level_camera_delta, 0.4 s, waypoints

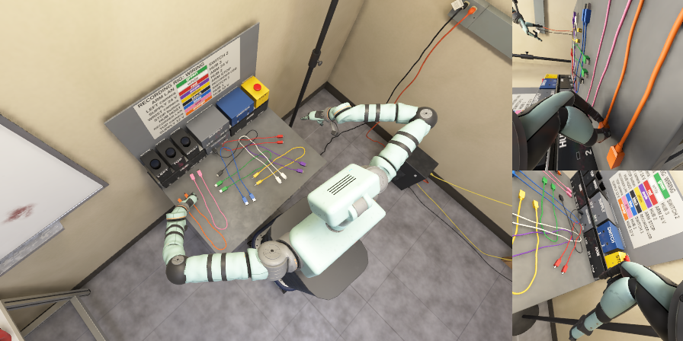R 332 1104 663, 8 97 25, -95 0 30, 61, tips 13 -11 103, 13 89 104, 5 37 63. L -257 1292 325, -38 82 43, -75 0 -66, 3, tips 13 -27 104, 14 -49 105, 5 -36 62. Base. Camera 1304, 5 94 34, 100 -6 0

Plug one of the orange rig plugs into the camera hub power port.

R500500500500500500499t500500500i500500500m500500500 L501488501500500500497t501486495i502514495m500500496 B500500500
